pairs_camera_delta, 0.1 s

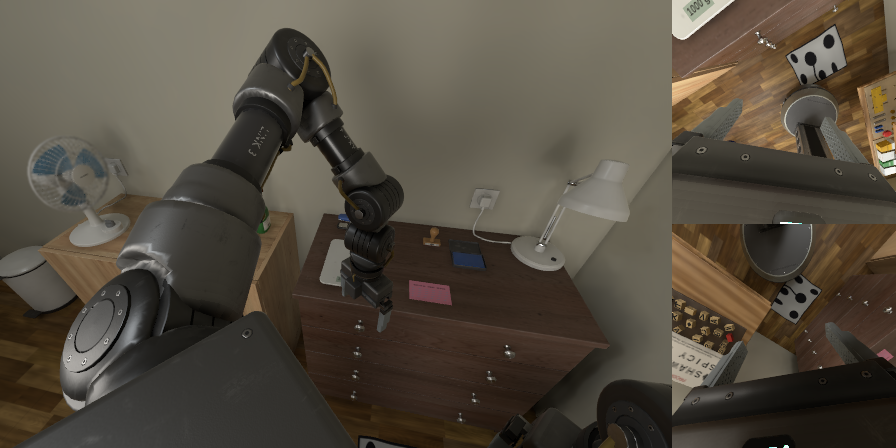R 227 305 306, 0 79 61, -62 -48 62, 110. L 62 191 656, 0 79 61, 62 48 -62, 110. Base. Head 52 38. Camera 757, 0 -79 -62

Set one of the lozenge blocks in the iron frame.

R: position x=-3 y=+0 z=-2 rotation rx=+0.1 ry=+0.1 rz=-0.1 | L: position x=-3 y=+0 z=-2 rotation rx=+0.1 ry=+0.1 rz=-0.1 | base forward=+33 left=+0 turn_left=-0.1 | head pan=-0.1 tilt=+0.1
